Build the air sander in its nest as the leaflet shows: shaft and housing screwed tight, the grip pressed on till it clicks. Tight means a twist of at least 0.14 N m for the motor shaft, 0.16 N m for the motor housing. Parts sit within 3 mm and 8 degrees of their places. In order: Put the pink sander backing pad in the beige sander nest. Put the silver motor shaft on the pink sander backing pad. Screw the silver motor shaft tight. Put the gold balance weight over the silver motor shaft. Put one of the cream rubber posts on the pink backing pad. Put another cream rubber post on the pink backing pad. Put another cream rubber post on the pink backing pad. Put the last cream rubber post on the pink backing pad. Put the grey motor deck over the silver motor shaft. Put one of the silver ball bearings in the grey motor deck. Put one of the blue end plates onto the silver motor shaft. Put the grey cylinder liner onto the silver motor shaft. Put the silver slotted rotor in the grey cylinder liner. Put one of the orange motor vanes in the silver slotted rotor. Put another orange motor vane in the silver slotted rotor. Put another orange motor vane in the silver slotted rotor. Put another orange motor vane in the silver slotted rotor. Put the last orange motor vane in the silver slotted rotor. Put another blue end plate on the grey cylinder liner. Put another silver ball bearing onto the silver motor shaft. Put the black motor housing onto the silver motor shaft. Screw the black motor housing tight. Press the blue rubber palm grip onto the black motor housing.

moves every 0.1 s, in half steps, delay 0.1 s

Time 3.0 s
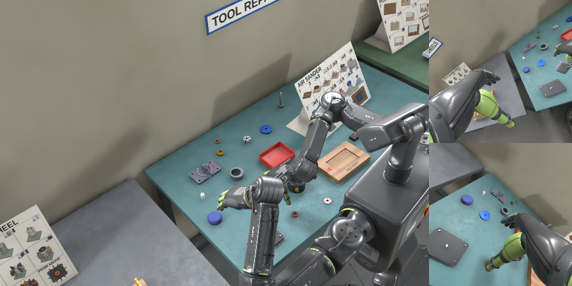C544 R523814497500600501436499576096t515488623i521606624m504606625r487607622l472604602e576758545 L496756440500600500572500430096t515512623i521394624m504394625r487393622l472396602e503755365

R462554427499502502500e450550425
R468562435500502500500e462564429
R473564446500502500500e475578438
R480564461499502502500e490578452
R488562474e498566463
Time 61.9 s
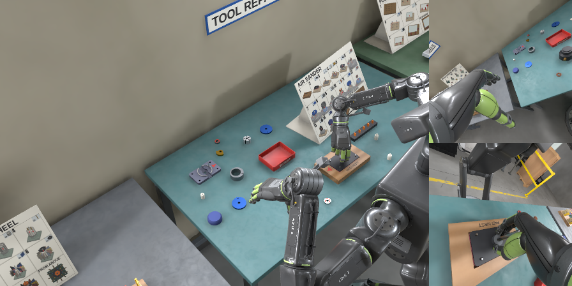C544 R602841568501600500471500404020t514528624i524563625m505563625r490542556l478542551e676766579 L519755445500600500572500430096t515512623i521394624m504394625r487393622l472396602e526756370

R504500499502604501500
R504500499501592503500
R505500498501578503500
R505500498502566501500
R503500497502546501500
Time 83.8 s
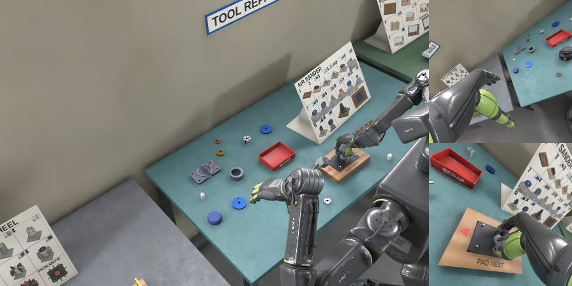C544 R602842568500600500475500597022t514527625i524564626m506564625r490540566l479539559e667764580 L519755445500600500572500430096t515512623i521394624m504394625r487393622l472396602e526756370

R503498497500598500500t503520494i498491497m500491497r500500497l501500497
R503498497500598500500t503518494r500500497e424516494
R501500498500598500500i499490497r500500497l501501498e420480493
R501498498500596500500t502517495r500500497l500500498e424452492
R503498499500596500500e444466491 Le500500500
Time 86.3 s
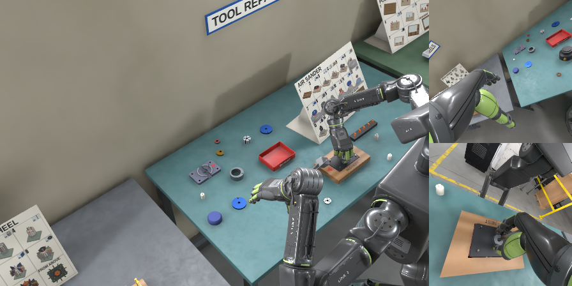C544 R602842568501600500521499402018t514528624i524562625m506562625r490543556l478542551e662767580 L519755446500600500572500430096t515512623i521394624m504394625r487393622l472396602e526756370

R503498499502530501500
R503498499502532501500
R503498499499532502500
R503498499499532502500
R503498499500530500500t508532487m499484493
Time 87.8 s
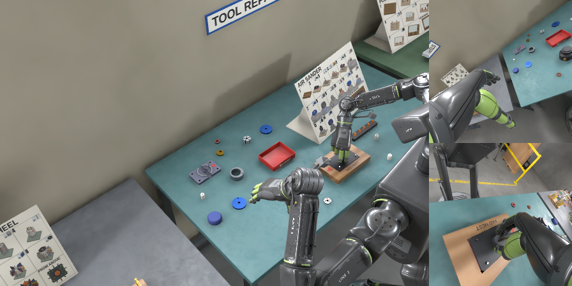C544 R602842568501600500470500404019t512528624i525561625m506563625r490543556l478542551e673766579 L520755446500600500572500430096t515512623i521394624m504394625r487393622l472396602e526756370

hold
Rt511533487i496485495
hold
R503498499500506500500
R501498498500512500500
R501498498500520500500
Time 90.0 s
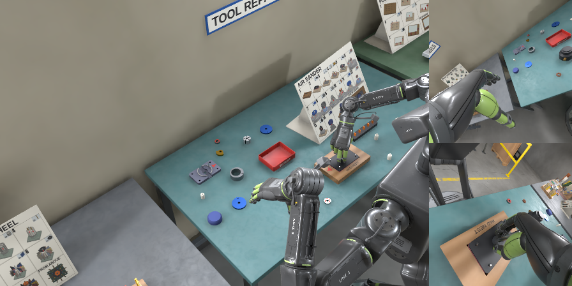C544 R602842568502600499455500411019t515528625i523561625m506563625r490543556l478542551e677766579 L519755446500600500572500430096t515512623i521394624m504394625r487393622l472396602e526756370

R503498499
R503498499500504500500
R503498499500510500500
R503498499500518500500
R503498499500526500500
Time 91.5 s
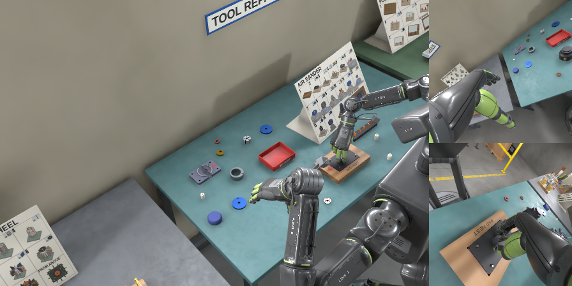C544 R603842568502600499444501417018t513528624i523561625m506563625r490543556l478542551e681766578 L519755446500600500572500430096t515512623i521394624m504394625r487393622l472396602e526756370

R503498499500494500500
hold
hold
hold
hold
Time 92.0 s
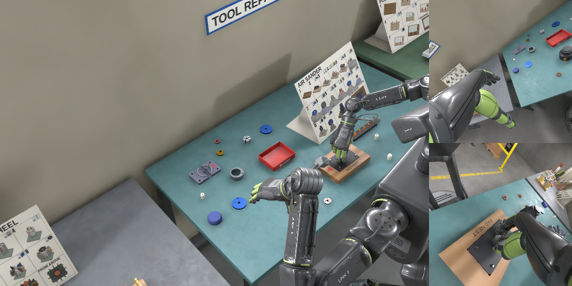C544 R602842568502600499444501417018t515528625i524561625m507563625r490543556l478542551e680766578 L519755446500600500572500430096t515512623i521394624m504394625r487393622l472396602e526756370

R505498498500508500500
R503498497500516500500
R503500497500524500500
R503498497502528501500
R503498499500492500500
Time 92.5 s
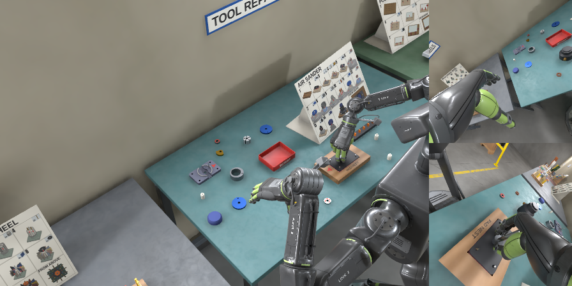C544 R602842568502600499434501425018t513528624i524560625m508563625r490543556l478542551e684766577 L519755446500600500572500430096t515512623i521394624m504394625r487393622l472396602e526756370

hold
hold
hold
hold
Rt508522493i497491497m498488495
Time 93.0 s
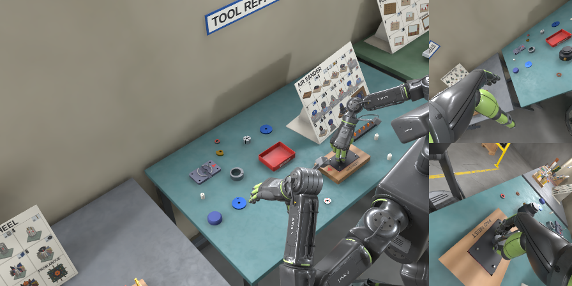C544 R602842568502600499439500420018t515528625i525561625m508563625r490543556l478542551e682766578 L519755446500600500571500430096t515512623i521394624m504394625r487393622l472396602e526756370

R503498499500502500500t502505499i499498499m500497499
Rt500498500i500501500m500501500
Rt500497500i501503500m501503500
Rt501495500i500508500m500506500r500500501l500500501
Rt501493500i500511500m500510500r500499502
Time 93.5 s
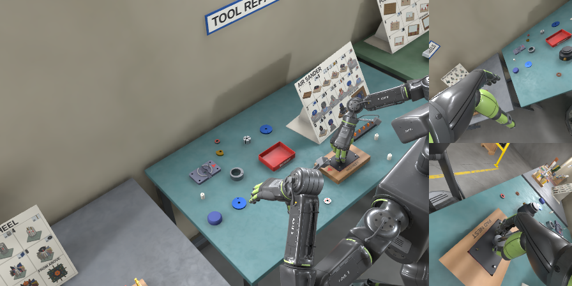C544 R602842568502600499439500421025t515525625i525564625m508566625r490543556l478542551e682766578 L519755446500600500572500430096t515512623i521394624m504394625r487393622l472396602e526756370

Rt500496500i499508500m499507500r500498506l501498505
Ri499503500m499503500r500499504l500499503
R501498498t500501500m499499500l500499502
Rr500500502l501498503
hold
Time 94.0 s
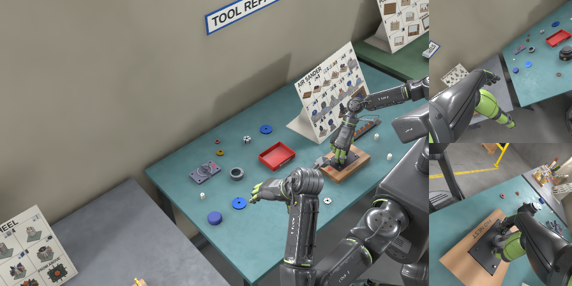C544 R602842568502600499439500421037t515521625i524572625m506573625r490541562l478539556e682766578 L519755446500600500572500430096t515512623i521394624m504394625r487393622l472396602e526756370

Rr500500502
Rr500500502l500500501
Rr500500502l500501501
R503496499500488500500
R503496499500468500500r500499501l500501501
R500498500500442500500r500499501
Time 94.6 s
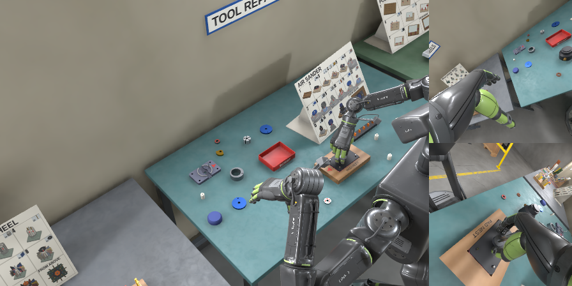C544 R603841568502600499448500415036t515521625i523572625m506572625r490541565l479539559e679766578 L520755446500600500572500430096t515512623i521394624m504394625r487393622l472396602e526756370

R500498500499420502500
R501498498497408501500
R501498498498404499500
R501498498498412499500e423496500
R503498499501430498500
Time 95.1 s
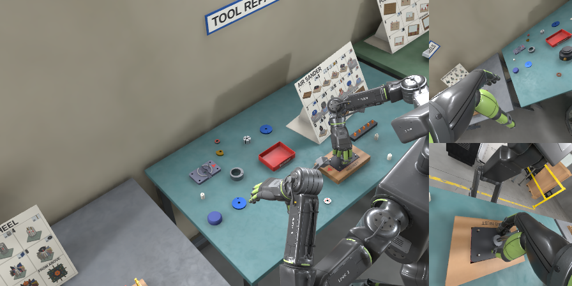C544 R602841568501600499526498403036t515521625i523572625m506572625r490540566l479539560e660768580 L519755446500600500572500430096t515512623i521394624m504394625r487393622l472396602e526756370

R503498499501454498500
hold
R504498501500496500500
hold
hold
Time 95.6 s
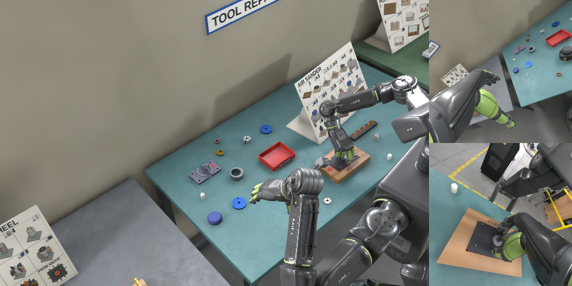C544 R602841568502600499545498411036t515521625i523572625m506572625r490540566l479539560e655767580 L519755445500600500572500430096t515512623i521394624m504394625r487393622l472396602e526756370

Rt500506500i500495500m500495500
R501498498
Rt500506500i500495500m500495500
Rt500501500i500495500m500495500
R503500499i500495500m500495500
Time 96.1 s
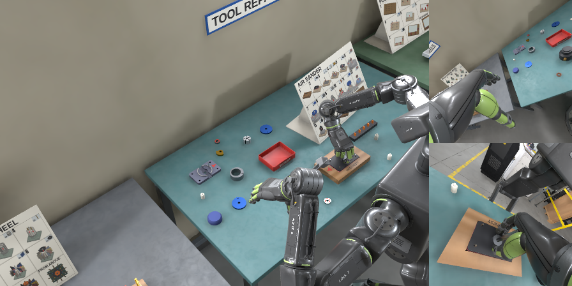C544 R602841568502600499545498411026t516525625i524566626m506566625r490540566l479539560e655767580 L519755446500600500572500430096t515512623i521394624m504394625r487393622l472396602e526756370

Ri500495500m500495500
Ri500499500m500495500
Rm500498500
Rt500510498i500496499m500498499
Rt501516496i499493498m500496498r500500497l500500497
R503500499500502500500t501518495i499492497m500494497l501500497
R503498499500508500500t502523493i498489496m499490495r500500497
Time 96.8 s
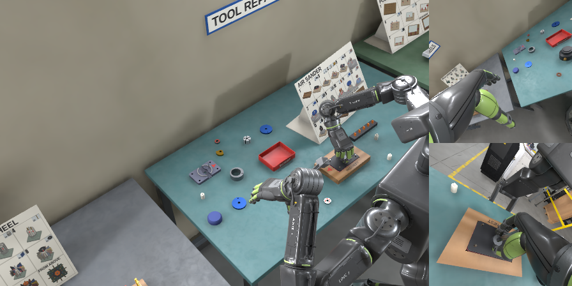C544 R602842568502600499545498411021t515527625i524563626m506562625r490540564l479539558e655768580 L519755446500600500572500430096t515512623i521394624m504394625r487393622l472396602e526756370

R503498499500516500500t502523492i498488496r500500497l501501498
R503498499500522500500t502524492m500489495l500500498
R503496499500528500500t504525492i498487496m500489495r500500497l500500498
R503496499500532500500t505528490i497486495m500487494r500500497l500500498
R503498499502532501500t507531488i497485495m499486493l500501498
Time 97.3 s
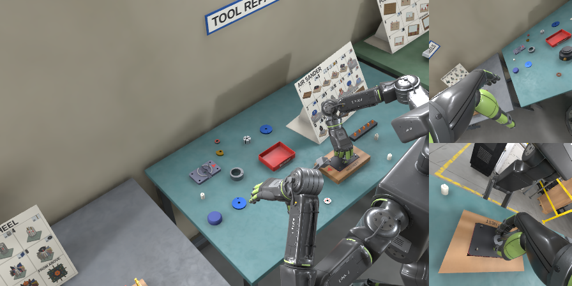C544 R602842568503600499530498405019t513527624i524562625m506562625r490540561l479540555e658768580 L519755446500600500571500430096t515512623i521394624m504394625r487393622l472396602e526756370

R503498499502532501500i497486495r500501498l500501498
R501498498500530500500t510531488l500501498
R501498498499524502500t512531488m499485493r500501498
R501496498499516502500
R501498498500494500500t515531488m499484493r499501499l500501499
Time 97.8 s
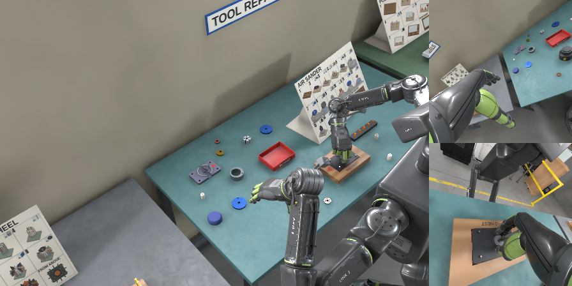C544 R603842568502600499503499400018t508528624i524560625m506562625r491541557l478541552e665768580 L520755446500600500572500430096t515512623i521394624m504394625r487393622l472396602e526756370

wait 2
Rt515531488r500502499
hold
Rt509518495i498492497m499491496r500501500
Rt501502500i500499500m500499500r500499500
Rt500498500i500502500m500502500
Rt500497500i500504500m500504500r500499500
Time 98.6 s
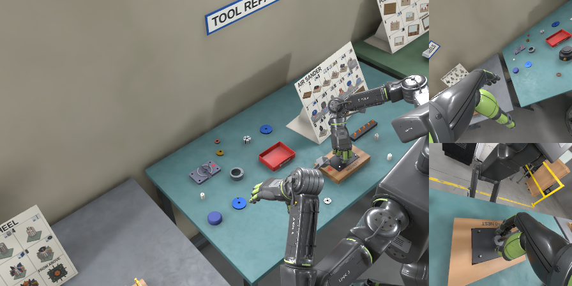C544 R603842568503600499507499400020t509526624i524561625m507563625r490542556l478542551e664768580 L520755446500600500572500430096t515512623i521394624m504394625r487393622l472396602e526756370

Rt502493500i500510500m500509500r500499502l500499501
Rt505493500i500511500r500497503l500498504
Rt505497500i500507500r500499506l501497504
Rl501499505
Rt502502500r500500503
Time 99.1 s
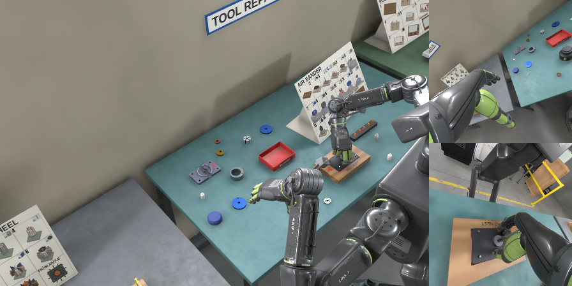C544 R602842568502600499506499400038t514519624i524572625m507572625r490540561l478539555e664768580 L519755445500600500572500430096t515512623i521394624m504394625r487393622l472396602e526756370

R502492501r500500502l500500503
R502476501r500500502
R503454499r500500502l500500502
R501434498r500500502
R501422498r500500502
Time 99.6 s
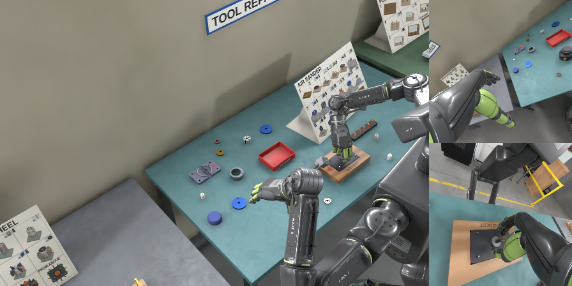C544 R602835568502600499506499400036t515521624i524572625m507572625r490540564l478539559e666765580 L519755446500600500572500430096t515512623i521394624m504394625r487393622l472396602e526756370

R503422499
R503434499501496498500
R502454501499490496500
R499472504499478496500
R495482509502462494500
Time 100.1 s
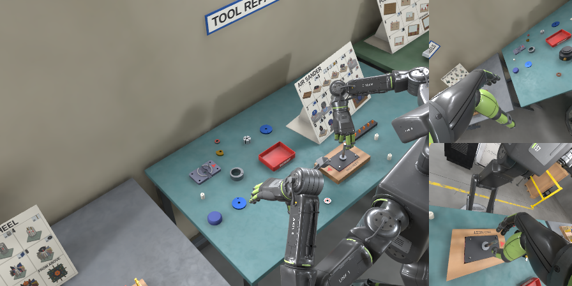C544 R603819568504600499511499401036t515521624i524572625m507572625r490540566l478539559e665759580 L520755445500600500572500430096t515512623i521394624m504394625r487393622l472396602e526756370

R492486512503446491500
R492488512505436487500e424482494
R492490512507432487500e427464489
R493492513508430490500e431448484
R495494513510430491500e439444480
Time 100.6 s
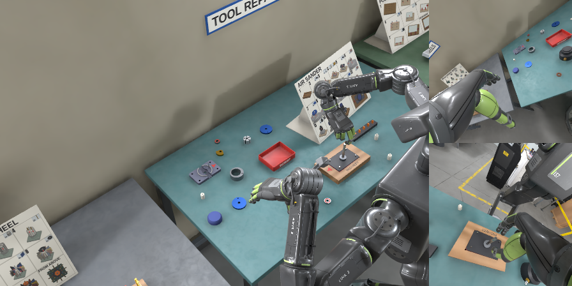C544 R600816572511599507562499421036t515521624i524572625m507572625r490540566l478539559e646752578 L519755446500600500572500430096t515512623i521394624m504394625r487393622l472396602e526756370

R495496513512430491500e446450479
R496498511513430494500e459454479
R498504512513430494500e472468484
R499508510512432496500
R499514508513434498500
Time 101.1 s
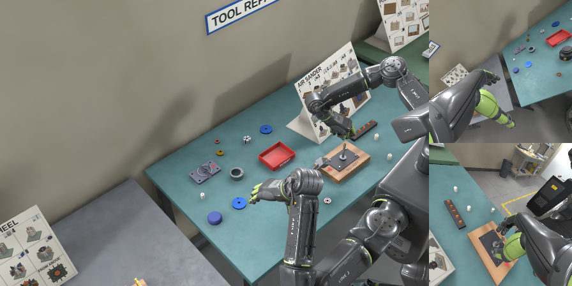C544 R598816576507597524597499476036t515521624i524572625m507572625r490540566l478539559e637741574 L519755445500600500572500430096t515512623i521394624m504394625r487393622l472396602e526756370

R502516505513438500500
R503516503508448501500
R504512501506462500500
R504508499504476501500
R503504499504488501500
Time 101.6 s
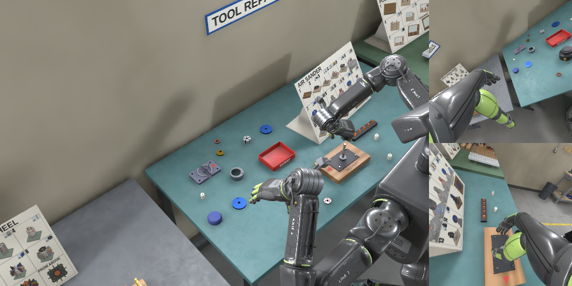C544 R598820578494594532598499521036t515521624i524572625m507572625r490540566l478539559e638740574 L519755445500600500571500430096t515512623i521394624m504394625r487393622l472396602e526756370

R502502501502496501500
hold
hold
R504498499
B502501503
B507503513
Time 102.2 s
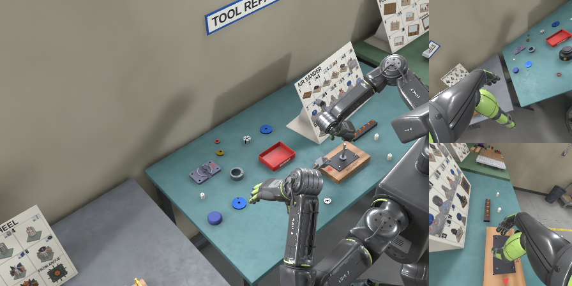C544 R598821578491594533596499527036t515521624i524572625m507572625r490540566l478539559e638740574 L519755445500600500572500430096t515512623i521394624m504394625r487393622l472396602e526756370

B515506529
B523510544
B529514556
B533516564
B535517569
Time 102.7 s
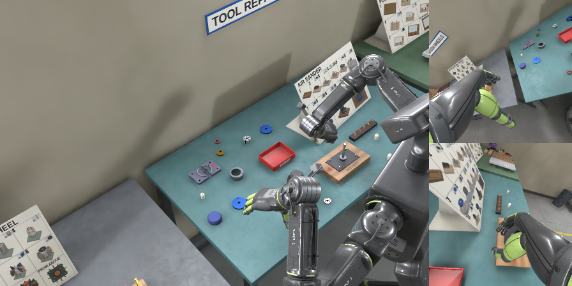C544 R569821575486594531591500541036t515521624i524572625m507572625r490540566l478539559e604740578 L511755433500600500581500441096t515512623i521394624m504394625r487393622l472396602e529756357

B535518570
B533517566
B530514558
B524511547
B517508533
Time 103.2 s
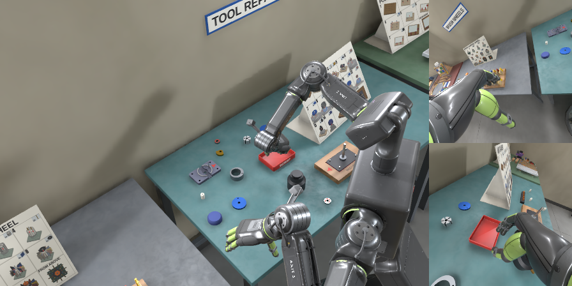C544 R522821561480594528579499561036t515521624i524572625m507572625r490540566l478539559e559740573 L500756409500600500593500463096t515512623i521394624m504394625r487393622l472396602e536756341

B509504517
hold
hold
hold
hold
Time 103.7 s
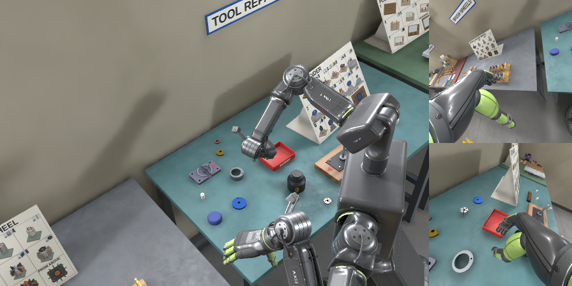C544 R515820558478594526576500565036t515521624i524572625m507572625r490540566l478539559e553740572 L500755405500600500594501467096t515512623i521394624m504394625r487393622l472396602e537755340

hold
hold
hold
hold
hold
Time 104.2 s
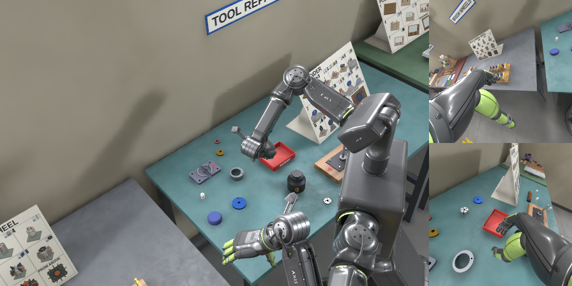C544 R514821558478594526576499565036t515521624i524572625m507572625r490540566l478539559e553740572 L499755405500600500594500467096t515512623i521394624m504394625r487393622l472396602e537756340

R501498503
R492500512500496500500
R479500522500492500500
R465502539500488500500
R452504553500482500500
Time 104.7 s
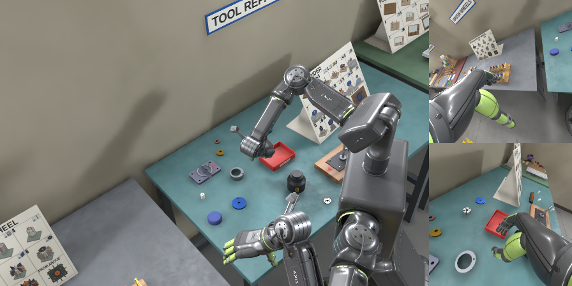C544 R511821561477594525573499568036t515521624i524572625m507572625r490540566l478539559e553741572 L499755405500600500594500467096t515512623i521394624m504394625r487393622l472396602e537756340

R442508562500474500500
R435510568499468502500
R435512570499464502500e511524517
R435516568502464501500e512536519
R438522567502464501500e510546519
